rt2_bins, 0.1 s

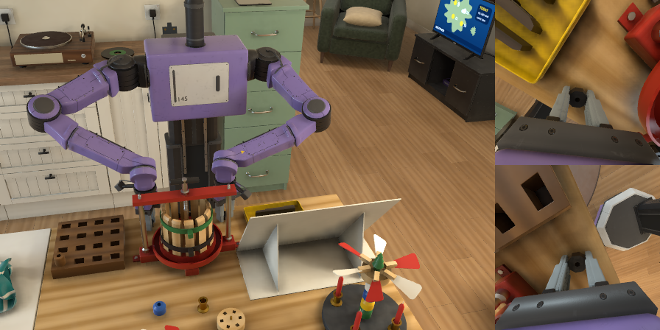R 381 -215 16, 0 1 -100, -95 31 0, 30. L 392 34 16, 0 0 -100, 45 -89 0, 31. Base. Camera 1557 -207 1019, -80 22 -56, 24 97 3

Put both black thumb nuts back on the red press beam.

0 127 129 140 128 126 134 199 128 127 139 128 128 135 255 128 128 128
